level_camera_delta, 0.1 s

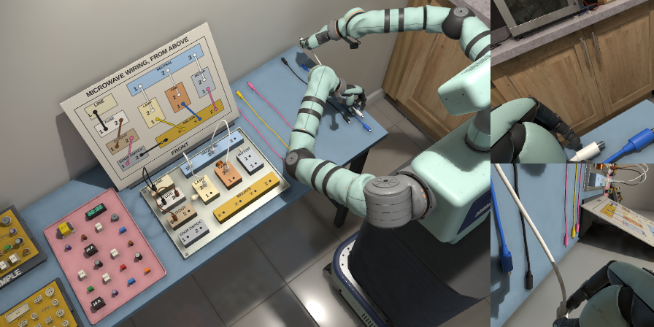R 126 1192 1103, -44 64 63, -82 0 -58, 2, tips 13 29 104, 13 49 106, 5 38 54. L 290 1272 872, 25 91 -35, -81 0 -58, 11, tips 13 -23 104, 13 -56 105, 6 -36 63. Base. Camera 1289, -6 88 47, 100 6 0

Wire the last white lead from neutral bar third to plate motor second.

R512454482499500500498t501513495i502487495m500500500 L500500499500500500499t500499500i500501500m500500500 B500500500
